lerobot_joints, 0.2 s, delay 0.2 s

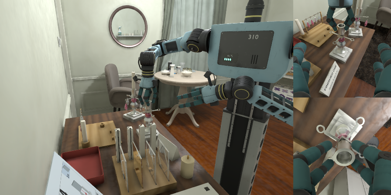R joints -46 76 33 134 73 -86 -156, 313 -354 985, 0 0 -100, -98 -20 0, 30, tips 18 -24 131, 19 23 131, -19 23 131, -19 -23 131. L joints 8 23 -51 130 -131 52 -116, 286 -132 1054, 8 -92 -37, -100 -9 0, 112, tips 19 66 131, 19 -66 131, -19 -66 131, -19 66 131. Torso joints 798. Base. Camera 926 262 1306, -66 -68 -32, -71 70 0
{"right_j1.pos": -46.5, "right_j2.pos": 76.0, "right_j3.pos": 32.8, "right_j4.pos": 133.7, "right_j5.pos": 73.1, "right_j6.pos": -86.4, "right_j7.pos": -156.1, "right_grip.pos": 27, "right_thumb_x.pos": 18.2, "right_thumb_y.pos": -23.5, "right_thumb_z.pos": 131.4, "right_index_x.pos": 18.6, "right_index_y.pos": 22.9, "right_index_z.pos": 130.9, "right_middle_x.pos": -18.6, "right_middle_y.pos": 23.2, "right_middle_z.pos": 131.0, "right_ring_x.pos": -18.6, "right_ring_y.pos": -23.0, "right_ring_z.pos": 130.7, "left_j1.pos": 7.6, "left_j2.pos": 22.6, "left_j3.pos": -51.4, "left_j4.pos": 130.2, "left_j5.pos": -130.6, "left_j6.pos": 51.9, "left_j7.pos": -116.4, "left_grip.pos": 100, "left_thumb_x.pos": 18.6, "left_thumb_y.pos": 66.1, "left_thumb_z.pos": 131.1, "left_index_x.pos": 18.6, "left_index_y.pos": -66.1, "left_index_z.pos": 131.0, "left_middle_x.pos": -18.6, "left_middle_y.pos": -66.1, "left_middle_z.pos": 131.0, "left_ring_x.pos": -18.6, "left_ring_y.pos": 66.1, "left_ring_z.pos": 131.0, "t1.pos": 798.5, "forward.pos": 0.0, "left.pos": 0.0, "turn_left.pos": 0.0}

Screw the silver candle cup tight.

{"right_j1.pos": -46.5, "right_j2.pos": 75.9, "right_j3.pos": 32.8, "right_j4.pos": 133.7, "right_j5.pos": 73.2, "right_j6.pos": -86.3, "right_j7.pos": -156.1, "right_grip.pos": 13, "right_thumb_x.pos": 18.2, "right_thumb_y.pos": -17.5, "right_thumb_z.pos": 130.4, "right_index_x.pos": 18.6, "right_index_y.pos": 14.8, "right_index_z.pos": 131.0, "right_middle_x.pos": -18.6, "right_middle_y.pos": 18.2, "right_middle_z.pos": 131.1, "right_ring_x.pos": -18.6, "right_ring_y.pos": -15.4, "right_ring_z.pos": 130.7, "left_j1.pos": 7.6, "left_j2.pos": 22.6, "left_j3.pos": -51.4, "left_j4.pos": 130.2, "left_j5.pos": -130.6, "left_j6.pos": 51.9, "left_j7.pos": -116.4, "left_grip.pos": 100, "left_thumb_x.pos": 18.6, "left_thumb_y.pos": 66.1, "left_thumb_z.pos": 131.0, "left_index_x.pos": 18.6, "left_index_y.pos": -66.2, "left_index_z.pos": 131.0, "left_middle_x.pos": -18.6, "left_middle_y.pos": -66.2, "left_middle_z.pos": 131.0, "left_ring_x.pos": -18.6, "left_ring_y.pos": 66.2, "left_ring_z.pos": 131.0, "t1.pos": 798.5, "forward.pos": 0.0, "left.pos": 0.0, "turn_left.pos": 0.0}
